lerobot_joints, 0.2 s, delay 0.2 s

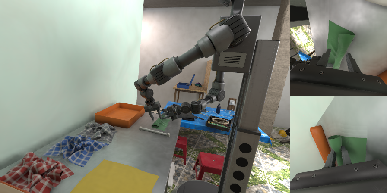R joints -5 9 -51 84 43 -22 -76, 442 -110 24, 85 3 -53, -53 -2 -85, 19. L joints 53 5 -79 49 -75 -5 42, 444 32 59, -34 -30 -89, 93 3 -36, 49. Torso joints 915. Base. Camera 143 1082 452, 35 -91 -21, -92 -38 8
{"right_j1.pos": -5.3, "right_j2.pos": 8.7, "right_j3.pos": -51.1, "right_j4.pos": 84.2, "right_j5.pos": 42.8, "right_j6.pos": -21.8, "right_j7.pos": -76.1, "right_grip.pos": 17, "left_j1.pos": 53.1, "left_j2.pos": 4.7, "left_j3.pos": -78.5, "left_j4.pos": 49.5, "left_j5.pos": -75.1, "left_j6.pos": -5.4, "left_j7.pos": 41.7, "left_grip.pos": 45, "t1.pos": 915.3, "forward.pos": 0.0, "left.pos": 0.0, "turn_left.pos": 0.0}

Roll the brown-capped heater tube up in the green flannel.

{"right_j1.pos": -5.2, "right_j2.pos": 8.5, "right_j3.pos": -51.1, "right_j4.pos": 84.0, "right_j5.pos": 42.9, "right_j6.pos": -21.8, "right_j7.pos": -76.2, "right_grip.pos": 15, "left_j1.pos": 58.9, "left_j2.pos": -8.8, "left_j3.pos": -101.9, "left_j4.pos": 17.9, "left_j5.pos": -73.4, "left_j6.pos": 26.4, "left_j7.pos": 32.2, "left_grip.pos": 45, "t1.pos": 915.5, "forward.pos": 0.0, "left.pos": 0.0, "turn_left.pos": 0.0}
